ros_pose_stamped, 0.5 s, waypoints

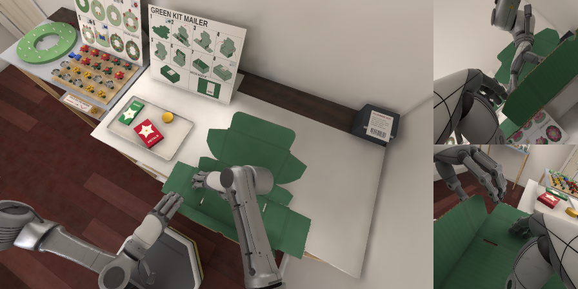R 512 -178 9, -25 0 -97, 0 100 1, 104, tips 7 -27 126, 25 125 127, 8 129 124, -10 130 121. L 410 -84 37, 69 3 -72, -72 15 -68, 78, tips 11 -4 133, 25 -98 135, 7 -98 135, -11 -99 132. Base. Camera 427 -275 728, 34 23 -91, 47 -88 -4
right_pose: {position: {x: 0.5121, y: -0.1781, z: 0.0092}, orientation: {x: 0.002, y: -0.992, z: -0.003, w: 0.126}}
right_gripper: {position: 0.1037}
right_thumb: {thumb_x: 0.0068, thumb_y: -0.0265, thumb_z: 0.1256}
right_index: {index_x: 0.0248, index_y: 0.1251, index_z: 0.1266}
right_middle: {middle_x: 0.0079, middle_y: 0.1292, middle_z: 0.1237}
right_ring: {ring_x: -0.0104, ring_y: 0.1299, ring_z: 0.1206}
left_pose: {position: {x: 0.4098, y: -0.0837, z: 0.0372}, orientation: {x: -0.610, y: 0.699, z: -0.233, w: 0.291}}
left_gripper: {position: 0.0782}
left_thumb: {thumb_x: 0.0110, thumb_y: -0.0040, thumb_z: 0.1334}
left_index: {index_x: 0.0249, index_y: -0.0984, index_z: 0.1354}
left_middle: {middle_x: 0.0066, middle_y: -0.0984, middle_z: 0.1354}
left_ring: {ring_x: -0.0110, ring_y: -0.0989, ring_z: 0.1316}
base: {forward: 0.0000, left: 0.0000, turn_left: 0.000}

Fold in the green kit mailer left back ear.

right_pose: {position: {x: 0.5093, y: -0.1787, z: -0.0006}, orientation: {x: 0.004, y: -0.991, z: 0.006, w: 0.134}}
right_thumb: {thumb_x: 0.0068, thumb_y: -0.0235, thumb_z: 0.1274}
right_index: {index_x: 0.0247, index_y: 0.1261, index_z: 0.1256}
right_middle: {middle_x: 0.0068, middle_y: 0.1275, middle_z: 0.1257}
right_ring: {ring_x: -0.0113, ring_y: 0.1295, ring_z: 0.1209}
left_pose: {position: {x: 0.4302, y: -0.0298, z: 0.0179}, orientation: {x: -0.671, y: 0.635, z: -0.266, w: 0.276}}
left_gripper: {position: 0.0786}
left_thumb: {thumb_x: 0.0109, thumb_y: -0.0037, thumb_z: 0.1333}
left_index: {index_x: 0.0244, index_y: -0.0979, index_z: 0.1356}
left_ring: {ring_x: -0.0110, ring_y: -0.0985, ring_z: 0.1312}
base: {forward: 0.0000, left: -0.0001, turn_left: 0.000}
